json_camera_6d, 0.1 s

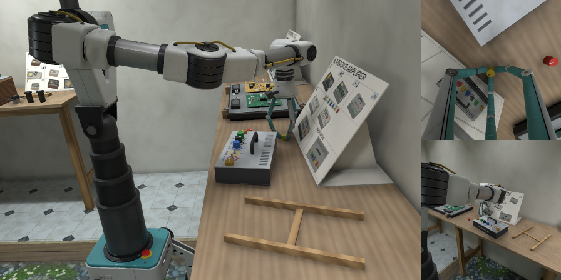R 263 -14 1156, 9 92 38, -21 -36 91, 19, tips 0 -16 199, 14 8 199, -14 8 199. Base. Camera 471, -9 -92 -38
{"arm": {"position": [0.263, -0.014, 1.156], "rotation": [-0.974, 0.165, -0.157, -0.208, -0.358, 0.910], "gripper": 0.019, "thumb": [0.000, -0.016, 0.199], "index": [0.014, 0.008, 0.199], "middle": [-0.014, 0.008, 0.199]}, "base": [0.000, 0.000, 0.000]}

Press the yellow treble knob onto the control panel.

{"arm": {"position": [0.263, -0.014, 1.156], "rotation": [-0.974, 0.165, -0.157, -0.208, -0.358, 0.911], "gripper": 0.000, "thumb": [0.000, 0.001, 0.193], "index": [-0.009, -0.005, 0.189], "middle": [0.009, -0.005, 0.189]}, "base": [0.000, 0.000, 0.000]}
